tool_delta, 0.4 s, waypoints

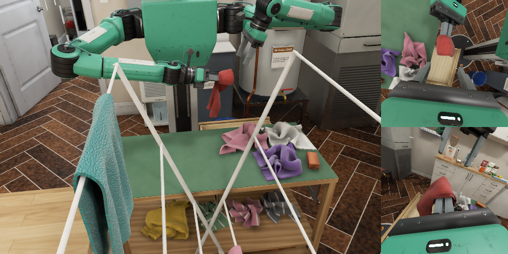R 108 481 1135, 95 23 20, 28 -46 -84, 3. L 190 401 1152, -38 92 4, -18 -11 98, 70. Base. Camera 1531, -2 53 85, 100 4 0

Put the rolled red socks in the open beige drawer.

R477493483509483526497 L513494530496504498500
